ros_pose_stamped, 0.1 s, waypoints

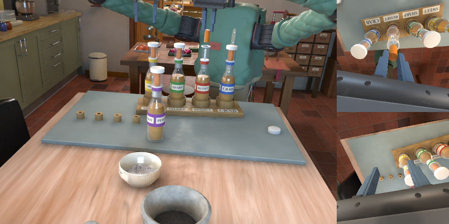R 696 -211 1279, 0 0 -100, -34 94 0, 60. L 696 47 1270, 0 0 -100, 0 -100 0, 19. Base. Camera 1882 359 1449, -86 -33 -40, -37 93 4
right_pose: {position: {x: 0.6963, y: -0.2108, z: 1.2793}, orientation: {x: 0.174, y: -0.985, z: 0.000, w: 0.001}}
right_gripper: {position: 0.0599}
left_pose: {position: {x: 0.6960, y: 0.0470, z: 1.2696}, orientation: {x: -1.000, y: 0.000, z: 0.001, w: 0.001}}
left_gripper: {position: 0.0186}
base: {forward: 0.0000, left: 0.0000, turn_left: 0.000}

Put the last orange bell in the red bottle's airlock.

right_pose: {position: {x: 0.6960, y: -0.2106, z: 1.2795}, orientation: {x: 0.174, y: -0.985, z: 0.000, w: -0.002}}
left_pose: {position: {x: 0.6972, y: 0.0473, z: 1.2384}, orientation: {x: -1.000, y: 0.002, z: 0.002, w: -0.002}}
left_gripper: {position: 0.0142}
base: {forward: -0.0005, left: 0.0000, turn_left: 0.000}
